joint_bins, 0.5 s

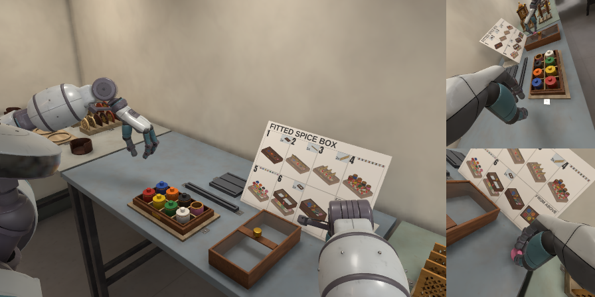R joints 121 45 -82 94 75 -59 18, 872 -139 832, -1 0 -100, 84 54 0, 14, tips 22 40 153, 34 74 155, 9 75 155. L joints -13 82 68 110 109 -75 -29, 577 538 944, 0 0 -100, -74 67 0, 25, tips 21 -35 153, 30 -80 155, 6 -80 155. Torso joints 253. Base. Camera 238 -608 1511, 47 77 -43, 86 -51 1

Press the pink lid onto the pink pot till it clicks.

128 128 128 129 125 129 129 0 128 130 127 128 125 128 128 125 127 128 128 128 128 128 128 128 52 128 128 128 128 128 128 128 128 128 128 128 128 128
